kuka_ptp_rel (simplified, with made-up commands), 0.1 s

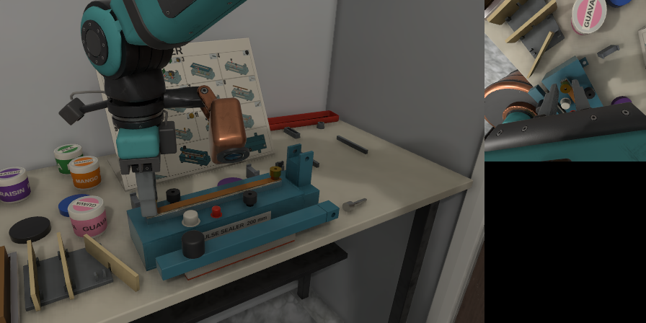R joints -35 0 119 0 61 130, 513 316 86, 0 0 -100, 100 -9 0, 27. Camera 33 313 379, 86 -24 -45, -27 -96 0

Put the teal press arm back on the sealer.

PTP_REL {A1 0.31, A2 -0.75, A3 0.19, A4 0.25, A5 0.52, A6 -1.43}
